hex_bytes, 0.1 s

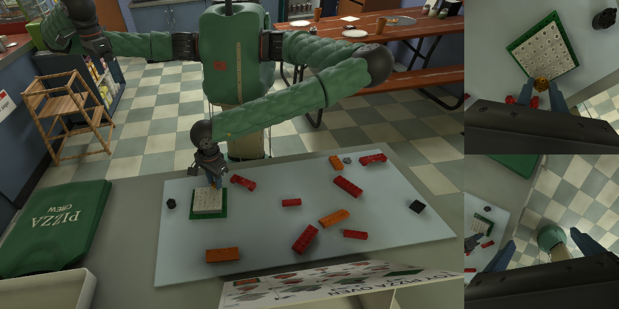R -451 331 818, 0 100 0, -73 0 68, 110. L -110 638 574, 1 100 0, -71 0 70, 31. Base. Camera 715, -5 66 75, 100 8 0

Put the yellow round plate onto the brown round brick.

80080080080080080000083B83A814800800800CE9800800800
